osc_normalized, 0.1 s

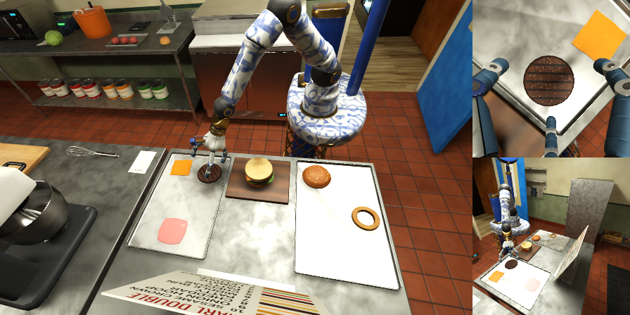R 398 -429 72, 27 -34 -90, -95 -26 -19, 126, tips 0 -71 147, 61 36 147, -62 36 147. Base. Camera 924 -136 755, -62 -20 -75, -19 98 -10

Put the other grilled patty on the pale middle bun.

[0.006, -0.003, -0.021, 0.047, 0.034, 0.000, -0.79, 0.000, 0.000, 0.000, 0.000, 0.000, 0.000, 0.000, 0.000, 0.000, 0.000, 0.000, 0.000]
